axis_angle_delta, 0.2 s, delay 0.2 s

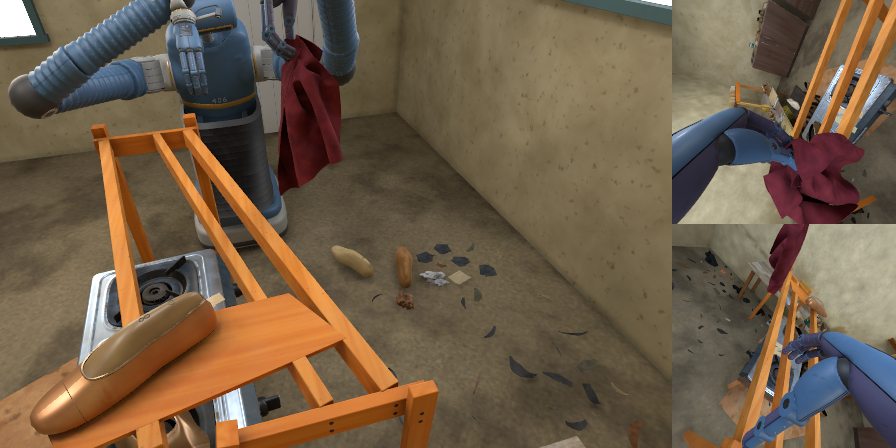R 632 -29 909, 0 0 -100, 100 0 0, 116, tips 15 -27 139, 23 111 142, 6 111 142, -11 111 137. L 1007 171 1063, 43 1 -90, -4 100 -1, 2, tips 17 -30 145, 25 -48 143, 6 -46 142, -11 -43 138. Camera 1880 34 1290, -78 20 -60, 26 97 -2

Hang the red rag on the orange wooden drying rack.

right position: 0.0 -0.1 0.0; rotation: 0.11 -0.99 0.04 0.1
left position: 3.4 -9.1 0.5; rotation: 0.23 -0.23 -0.95 5.5; gripper: 0.0; thumb: 0.1 -4.1 -0.8; index: -0.7 2.3 -1.3; middle: -0.1 1.2 -0.7; ring: 0.1 0.5 -0.3
